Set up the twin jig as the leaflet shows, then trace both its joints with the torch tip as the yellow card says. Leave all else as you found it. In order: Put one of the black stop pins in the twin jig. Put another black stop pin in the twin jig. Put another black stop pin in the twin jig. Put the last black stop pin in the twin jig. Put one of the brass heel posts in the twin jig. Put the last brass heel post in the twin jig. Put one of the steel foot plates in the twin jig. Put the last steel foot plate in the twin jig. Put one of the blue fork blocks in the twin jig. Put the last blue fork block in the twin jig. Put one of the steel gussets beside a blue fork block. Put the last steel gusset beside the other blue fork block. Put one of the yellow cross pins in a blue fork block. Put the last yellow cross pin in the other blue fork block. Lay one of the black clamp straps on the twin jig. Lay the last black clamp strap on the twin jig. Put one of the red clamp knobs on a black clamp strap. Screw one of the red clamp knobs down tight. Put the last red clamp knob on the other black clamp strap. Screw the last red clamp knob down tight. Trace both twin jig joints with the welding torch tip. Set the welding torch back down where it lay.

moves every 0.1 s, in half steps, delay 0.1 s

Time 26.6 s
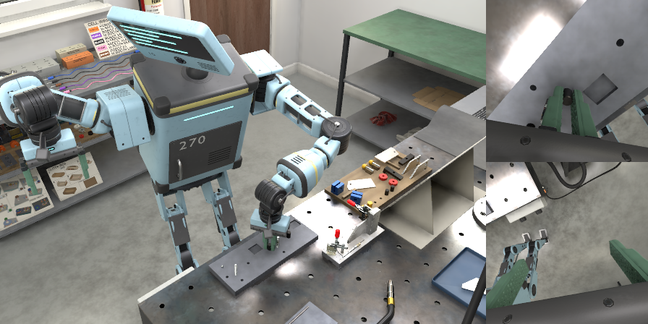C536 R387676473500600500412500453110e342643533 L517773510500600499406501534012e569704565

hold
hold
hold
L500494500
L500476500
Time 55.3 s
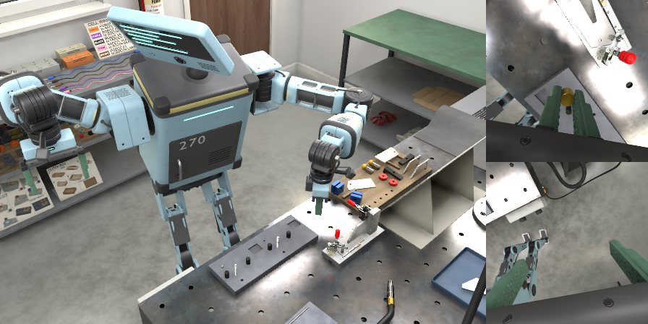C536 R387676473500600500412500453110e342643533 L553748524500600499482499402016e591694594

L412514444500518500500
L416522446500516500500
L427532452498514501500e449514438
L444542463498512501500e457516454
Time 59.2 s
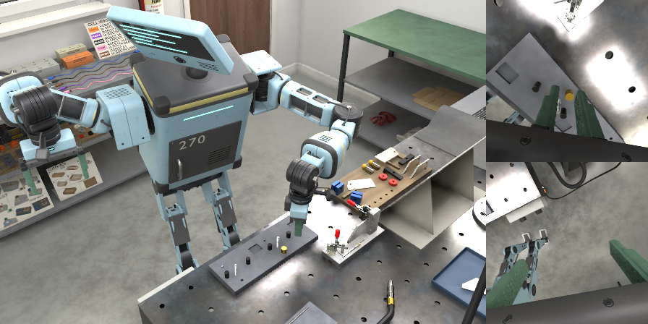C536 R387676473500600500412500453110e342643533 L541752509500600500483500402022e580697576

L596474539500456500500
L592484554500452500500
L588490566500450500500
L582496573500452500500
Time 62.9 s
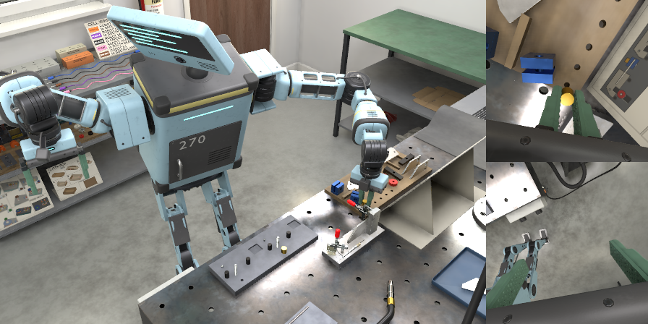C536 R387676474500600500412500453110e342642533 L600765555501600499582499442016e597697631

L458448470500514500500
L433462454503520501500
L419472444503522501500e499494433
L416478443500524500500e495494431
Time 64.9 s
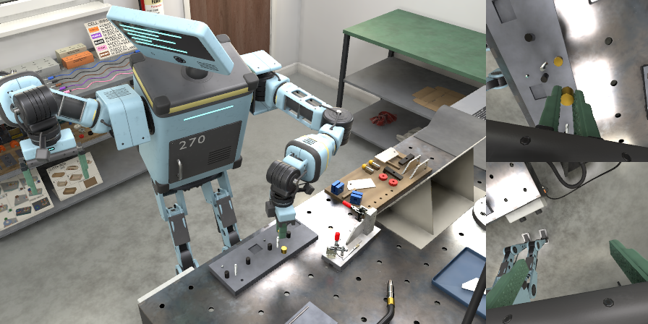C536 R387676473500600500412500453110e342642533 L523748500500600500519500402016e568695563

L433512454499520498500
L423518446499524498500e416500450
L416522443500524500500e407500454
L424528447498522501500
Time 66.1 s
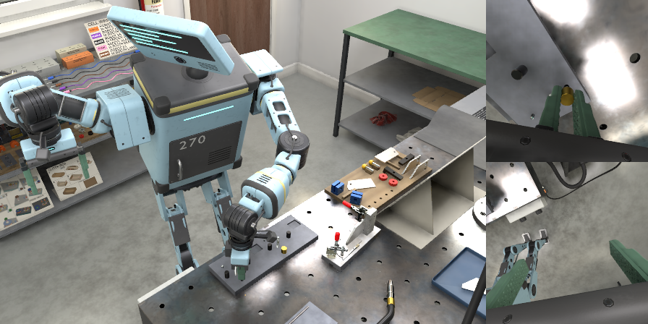C536 R387676473500600500412500453110e342643533 L495768480500600499491499400016e534705547

hold
L500502500
L500506500
L500510500
L500510500
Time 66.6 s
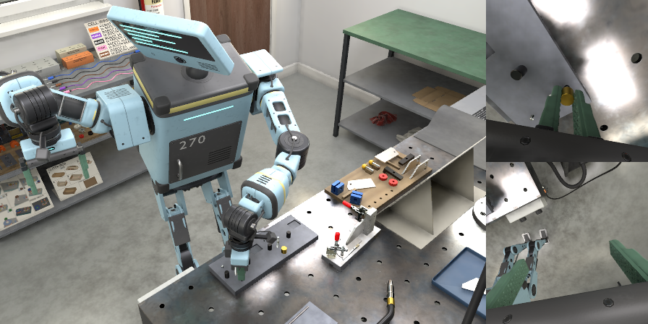C536 R387676473500600500412500453110e342643533 L495769480500600499491499400016e534705547

L500510500
L499512498
L500500500
hold
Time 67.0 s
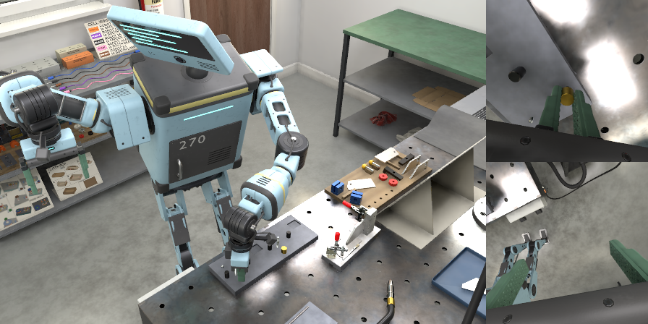C536 R387676474500600500412500453110e342642533 L495770480500600499491499400016e533706547

L501500497500500500500
hold
hold
hold
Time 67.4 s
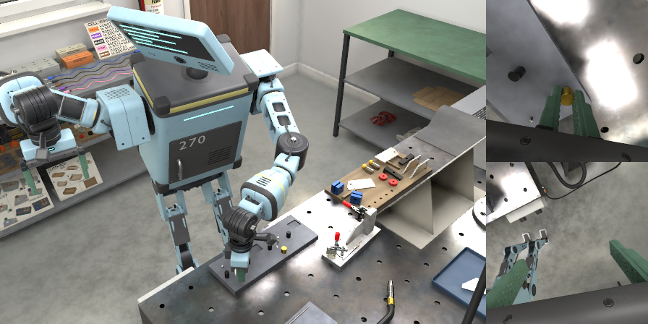C536 R387676473500600500412500453110e342643533 L495770480500600499491499400016e533706547

L500492500
L500486500
hold
hold
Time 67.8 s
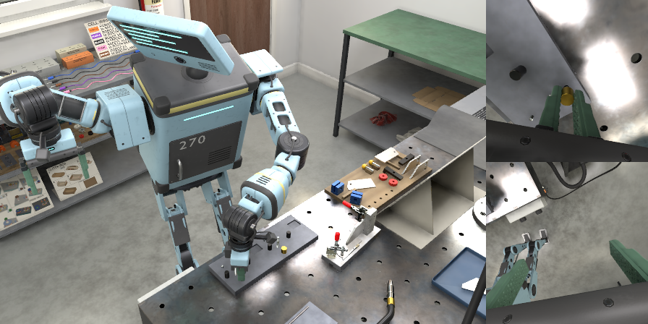C536 R387676473500600500412500453110e342643533 L495769480500600499491499400016e533705547

hold
L500502500
L498506501
L498510501501500502500
L500510500
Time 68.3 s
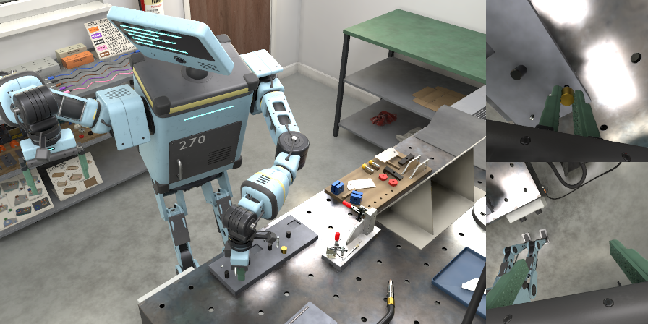C536 R387676473500600500412500453110e342643533 L495769480500600499491499400016e533705547

L500510500
L500512500
L500514500
L500512500
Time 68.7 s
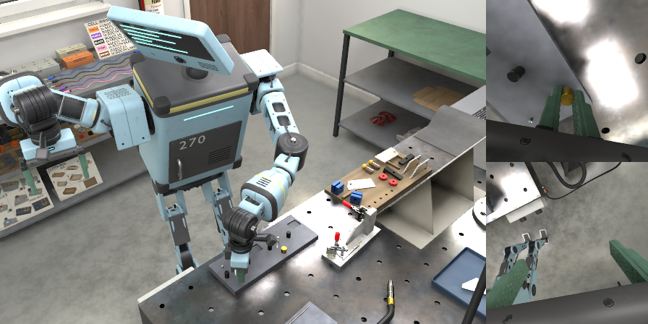C536 R387676474500600500412500453110e342643533 L495771480499600500491500400016e533707547

L502510499
hold
hold
hold
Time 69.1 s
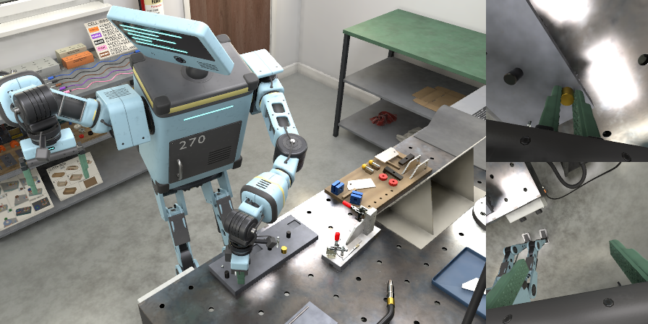C536 R387676474500600500412500453110e342643533 L495773480499600500491500400016e532708547

L500500500
hold
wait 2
L502500499500500500512
hold
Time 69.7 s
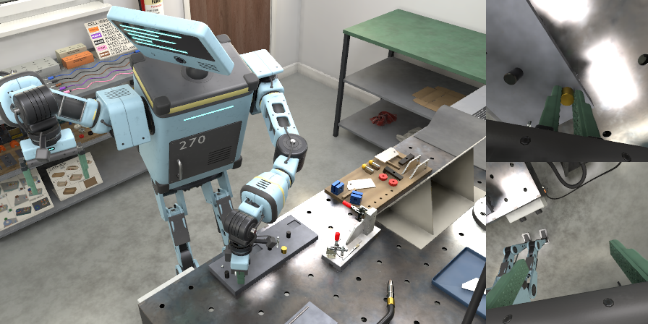C536 R387676474500600500412500453110e342643533 L495773480499600500491500400016e532708547

hold
hold
hold
L498486501
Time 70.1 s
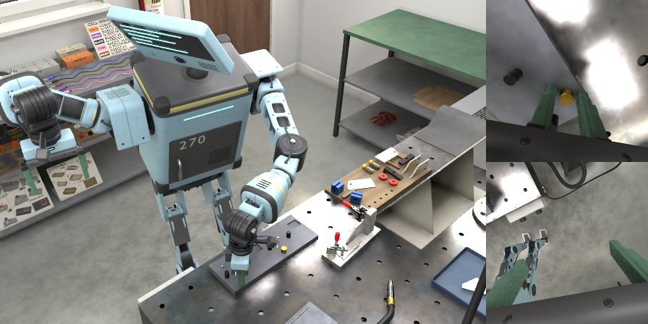C536 R387676473500600500412500453110e342643533 L495773480499600500491500400028e532708547

L500466500
L505444504
L511430512500500500536
L531438532500496500500
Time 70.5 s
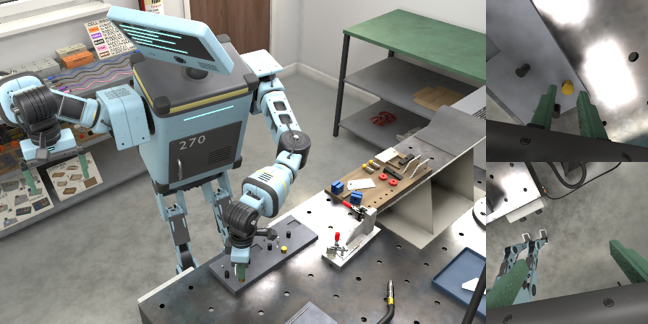C536 R387676473500600500412500453110e342643533 L496764481499600500491499400028e535704547

L557462556502490499500e591482528
L571480570502488499500e603490542
L574486575500488500500e602496552
L574488575501490502500e595498559
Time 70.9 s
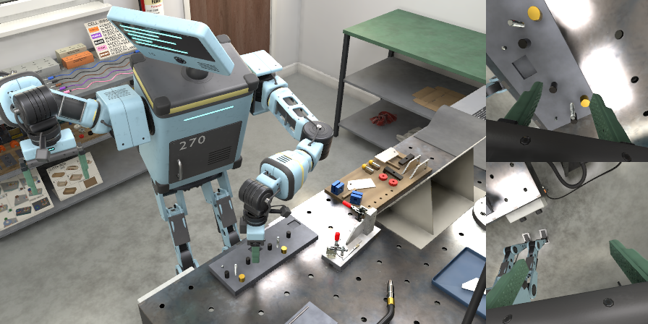C536 R387676473500600500412500453110e342643533 L508756493500600499498499400064e552700553

L576490577503490501500e588498564
L576490577502488499500e582496568
L576490577502488499500e575496573
L572494575503490501500e569496574
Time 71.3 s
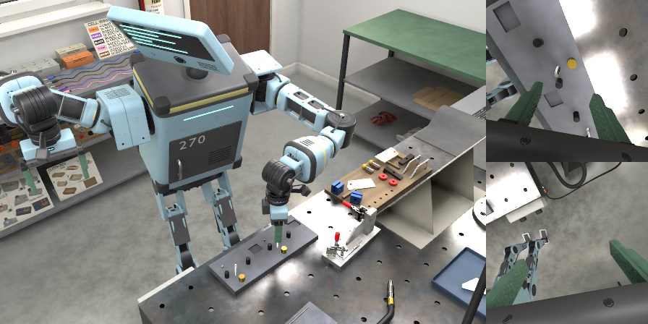C536 R387676473500600500412500453110e342643533 L524753510500600499506499400064e572699567

L571498573503490501500
L573500574502488499500
L573500574500488500500
L576504577501490502500
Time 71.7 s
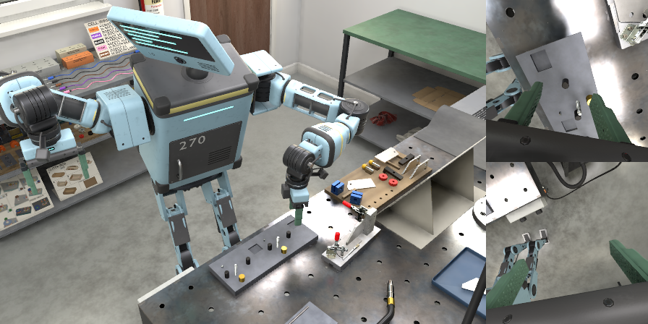C536 R387676473500600500412500453110e342643533 L539752526500600499514499401064e586699584

L574502575503490501500
L574502575502488499500e533486600
L574502575502488499500
L574502575500490500500
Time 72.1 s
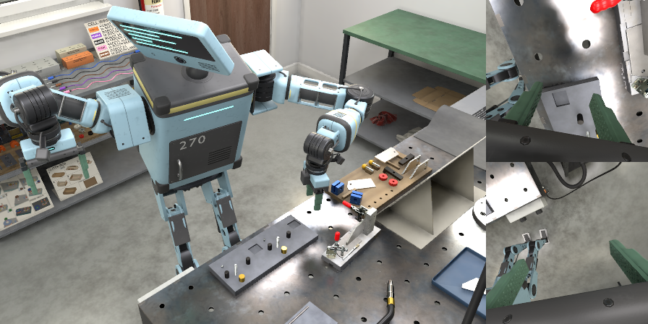C536 R387676473500600500412500453110e342643533 L555752543500600499522499403064e595698607

L576504577500490500500
L574502575502488499500
L573502574502488499500
L574502575500490500500
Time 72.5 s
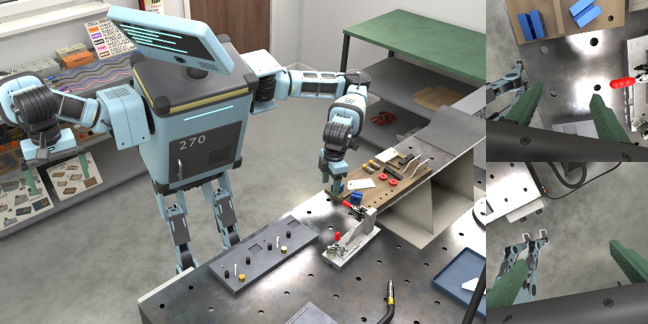C536 R387676474500600500412500453110e342643533 L572753561500600499531499405064e597695631

L576502577500490500500
L576502577500488500500
L574502575502488499500
L573502574502490499500
